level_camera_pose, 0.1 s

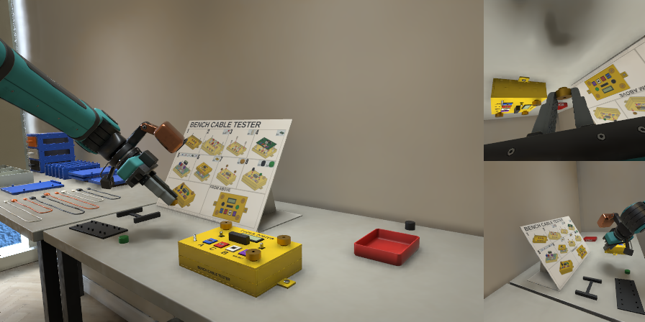R -171 186 805, 71 70 -1, 2 0 100, 22. Camera 281, 0 13 99, 100 3 0
R457546451571570499502500600022

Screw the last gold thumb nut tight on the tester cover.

R465546433570569483523500597016
